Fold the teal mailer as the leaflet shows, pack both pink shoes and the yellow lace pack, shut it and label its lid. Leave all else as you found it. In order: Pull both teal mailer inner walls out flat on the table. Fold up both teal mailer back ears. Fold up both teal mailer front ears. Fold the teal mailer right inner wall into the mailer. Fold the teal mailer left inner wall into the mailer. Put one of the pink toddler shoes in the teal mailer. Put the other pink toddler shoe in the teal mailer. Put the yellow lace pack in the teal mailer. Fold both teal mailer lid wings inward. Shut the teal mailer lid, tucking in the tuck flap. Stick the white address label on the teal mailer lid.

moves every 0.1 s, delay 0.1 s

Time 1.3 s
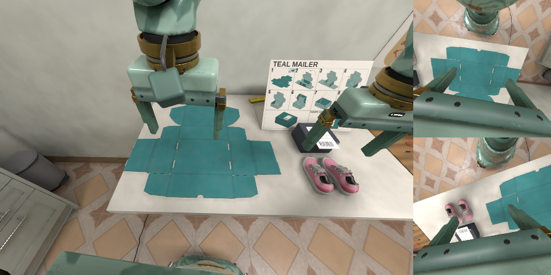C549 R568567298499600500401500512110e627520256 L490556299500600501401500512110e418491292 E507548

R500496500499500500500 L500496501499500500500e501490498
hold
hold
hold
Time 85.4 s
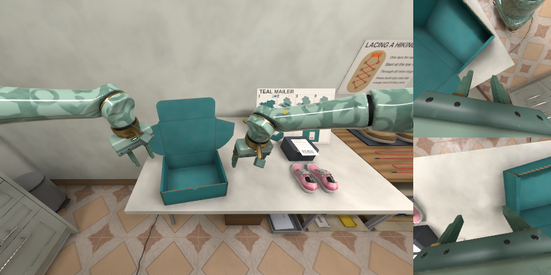C538 R544611346498598518401500489088e597528294 L444591337509599507436511424040e388524283 E500538

R560501498502503500500 L478444502491459491500e490483483
R561501498502503499500 L481445503492462492500e495481486
R561501498502503499500 L488464502495476495500
R560501499502503500500 L495486500
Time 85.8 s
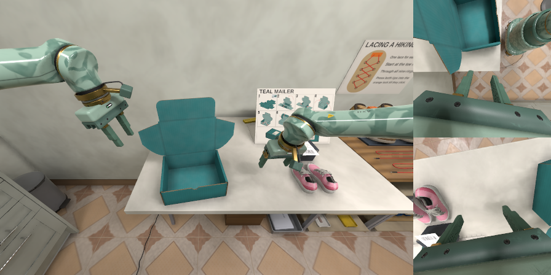C538 R569612345499598521400500493088e613529283 L437571338517598503481507402040e385518277 E500538

R559502499502503500500e531511470
R560502499502503500500e527513469
R560501498502504500500
R556501498502503499500
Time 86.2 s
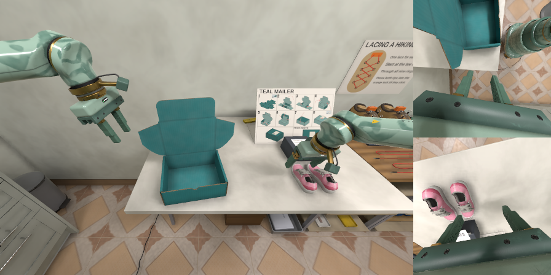C538 R595612344499597524400499497088e625534269 L436571338517598503482506402040e385517277 E500538

R535500499502502499500
hold
R501499500
hold
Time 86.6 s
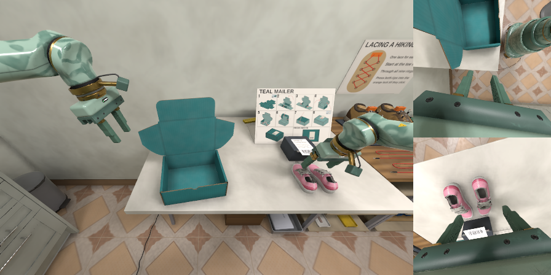C538 R604613344500597526400500499088e628535265 L436571338517598503482506402040e385517277 E500538

R500502500500500500486
R502514504500502500500
R503527508500503500500
R504531509500503500500
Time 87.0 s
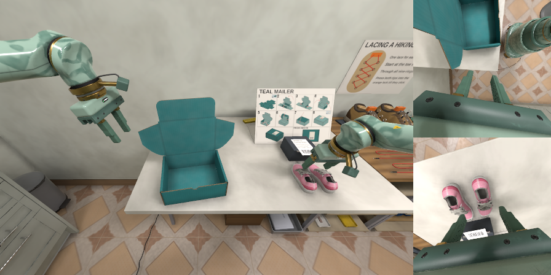C538 R605618346500597526400500501074e626537268 L436571338517598503482506402040e385517277 E500538

R503528509500503500500
R502525507
R501523506
R500522506
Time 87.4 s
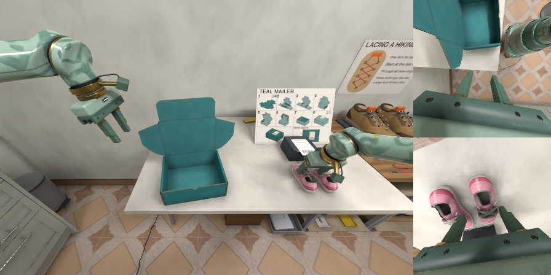C538 R606630349501597525400500504074e623542274 L436571338517598503482506402040e385517277 E500538

R501521505501500500460
R500512503501500500460
R501504501500500500460
R502503499500500499460
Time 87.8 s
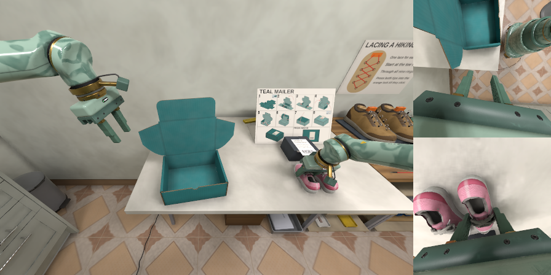C538 R606635351500597526400499504050e622545276 L437571338517598503482506402040e385517277 E500538

R502503499500500499490
R502503499500500499490
R502503499499500499490
hold
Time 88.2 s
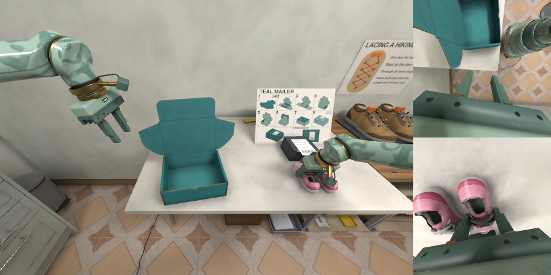C538 R606635351500597526400499504050e622545276 L437571338517598503482506402040e385517277 E500538

hold
hold
R502503499500500499500
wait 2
R501487488
R501469477
R496454476
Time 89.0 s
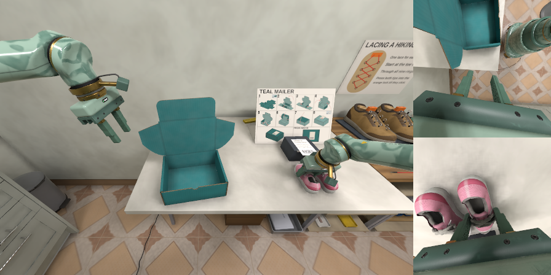C538 R606631348501597526400500504050e625542270 L436571338517598503482506402040e385517276 E500538

R490450480
R479454487
R469463491499499500500e498482498 Le500500500
R455477495499498500500e490483513
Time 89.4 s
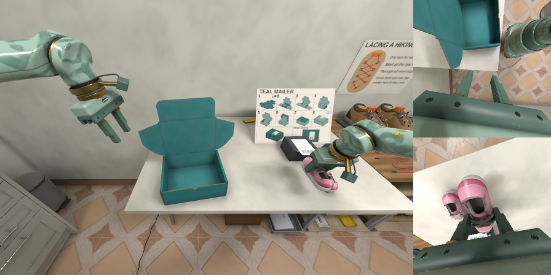C538 R600612341501596526400500504050e628534265 L436571338517598503482506402040e385517277 E500538

R442489498499497500500
R435496501500497501500
R433499501500497501500
R433499501500497501500
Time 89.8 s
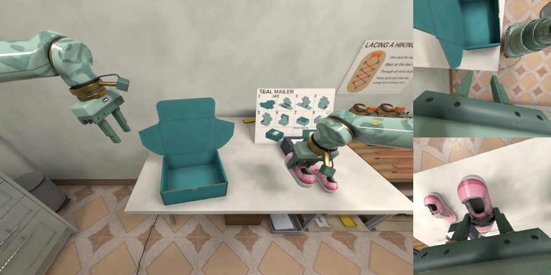C538 R576608341500597526400500500050e619530277 L436571338517598503482506402040e385517277 E500538

R434498501500496500500
R434499500500496500500
R433499500500497501500
R433499501501497501500
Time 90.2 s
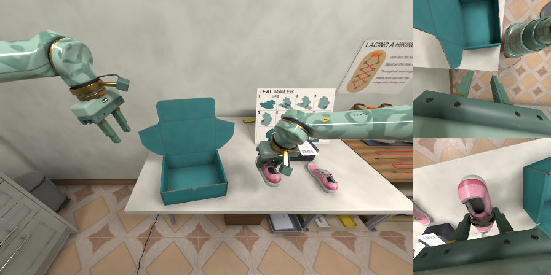C538 R547609341500597525400501495050e602529292 L436571338517598503482506402040e385517277 E500538

R434499502501497501500
R434499501500497501500
R434498501500497501500
R434498502501496500500
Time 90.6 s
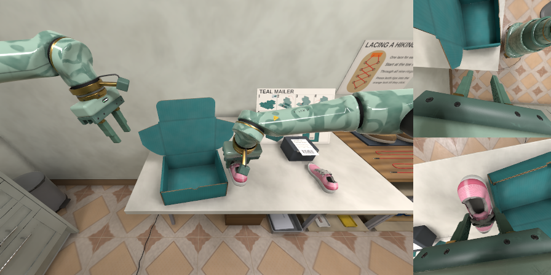C538 R519609342498597525400500491050e580530302 L436571338517598503482506402040e385517277 E500538

R434498502501496500500
R434499501501497501500
R434498501501497501500
R434498502501497501500
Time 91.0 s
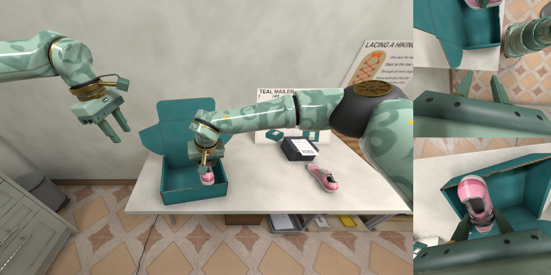C538 R491609342497597525401500487050e554533305 L437571338517598503482506402040e385517277 E500538

R439498502501497500500
R461498501
R486498500501499501500
hold
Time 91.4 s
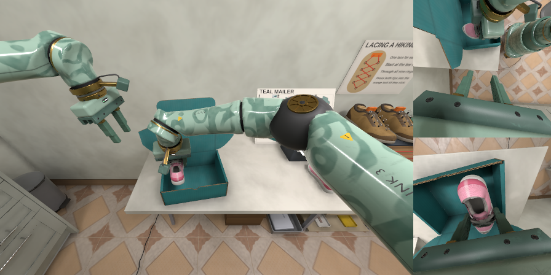C538 R471609343497597525401501483050e538536302 L437571338517598503482506402040e385517277 E500538

hold
hold
hold
R500499500
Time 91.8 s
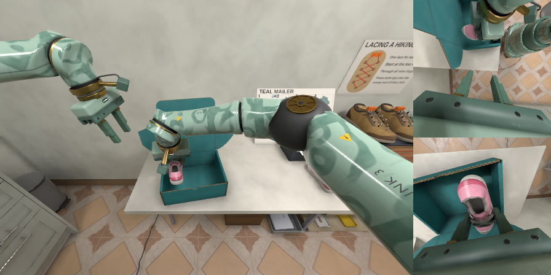C538 R471608343495597526401500483050e538536302 L437571338517598503482506402040e385517277 E500538

R500499500
hold
hold
R500515500
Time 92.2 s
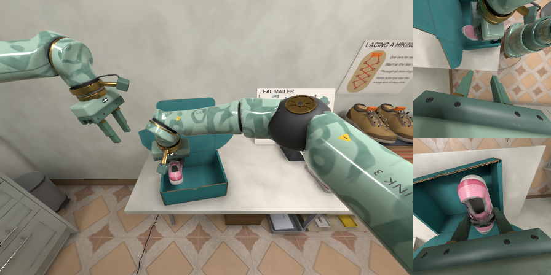C538 R470608343495597526401500483050e538536302 L436571338517598503482506402040e385517277 E500538

R500532501
R500540502
R500538502
R500533501
